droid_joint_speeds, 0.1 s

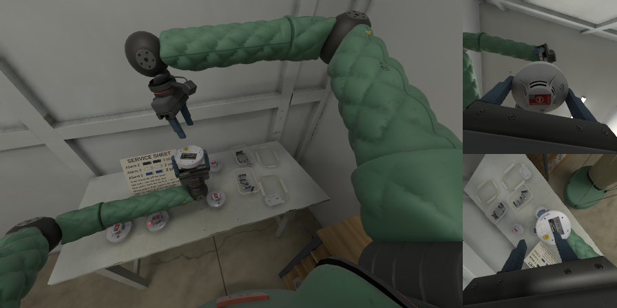R joints 110 28 -94 118 107 -99 27, 593 -7 481, 0 -22 -98, -88 46 -10, 56. L joints 55 30 -92 110 -126 -98 97, 567 0 379, 0 0 100, 0 100 0, 99. Torso joints 753. Base. Head -17 42. Camera 143 -23 759, 70 -22 -68, -29 -96 0

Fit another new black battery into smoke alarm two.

[-0.21, 0.33, -0.10, -0.02, -0.30, 0.25, 0.13, 0.49, 0.00, 0.00, 0.00, 0.00, 0.00, 0.00, 0.00, 0.19, 0.002, 0.000, 0.000, 0.00, 0.00, 0.00]
